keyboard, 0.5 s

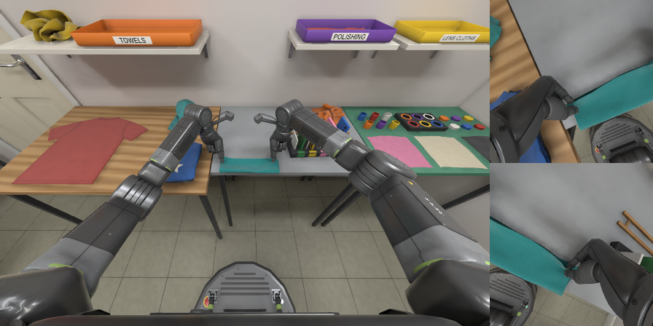R 123 537 458, -5 85 -53, 0 53 85, 0, tips 15 39 125, 17 52 126, 6 45 63, -10 43 56, -22 42 51. L -97 537 454, 23 83 -52, 0 -53 -85, 0, tips 15 -39 126, 16 -53 126, 6 -45 63, -10 -43 56, -22 -42 51. Base. Head 0 47. Camera 564, 0 78 63, 100 0 0

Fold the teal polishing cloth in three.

R> f9 L> f8 w1
